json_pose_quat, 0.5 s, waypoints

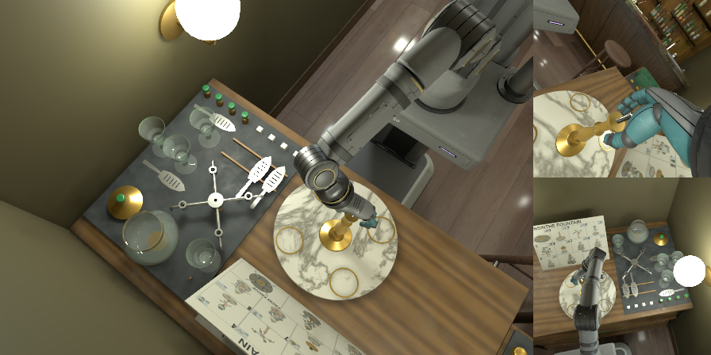R 493 8 234, 0 0 -100, -18 98 0, 44, tips 12 11 105, 20 67 105, 6 67 106. Base. Camera 770 -11 1044, -27 -21 -94, -61 79 0
{"arm": {"position": [0.493, 0.008, 0.234], "rotation": [0.002, -0.092, 0.996, -0.001], "gripper": 0.044, "thumb": [0.012, 0.011, 0.105], "index": [0.020, 0.067, 0.105], "middle": [0.006, 0.067, 0.106]}, "base": [0.000, 0.000, 0.000]}

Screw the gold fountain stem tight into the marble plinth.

{"arm": {"position": [0.492, 0.007, 0.234], "rotation": [-0.002, -0.444, 0.896, 0.000], "gripper": 0.026, "thumb": [0.012, 0.019, 0.105], "index": [0.020, 0.058, 0.105], "middle": [0.006, 0.056, 0.106]}}
